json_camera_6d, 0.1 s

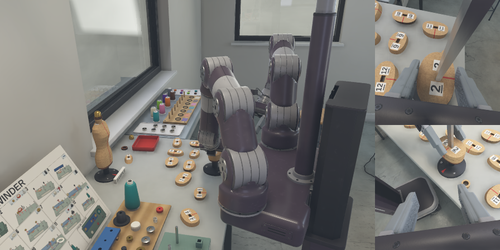R 270 13 1423, -53 82 -21, -69 -27 67, 66. L 115 100 1374, 18 27 94, 98 7 -21, 58. Base. Camera 756, -3 -91 -41
{"right": {"position": [0.270, 0.013, 1.423], "rotation": [-0.495, -0.501, -0.710, -0.691, -0.268, 0.671], "gripper": 0.066}, "left": {"position": [0.115, 0.100, 1.374], "rotation": [0.124, -0.959, 0.254, 0.975, 0.071, -0.210], "gripper": 0.058}, "base": [0.000, 0.000, 0.000]}

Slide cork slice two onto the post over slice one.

{"right": {"position": [0.270, 0.013, 1.423], "rotation": [-0.495, -0.501, -0.710, -0.691, -0.267, 0.671], "gripper": 0.066}, "left": {"position": [0.115, 0.101, 1.375], "rotation": [0.125, -0.958, 0.257, 0.975, 0.070, -0.211], "gripper": 0.073}, "base": [0.000, 0.000, 0.000]}
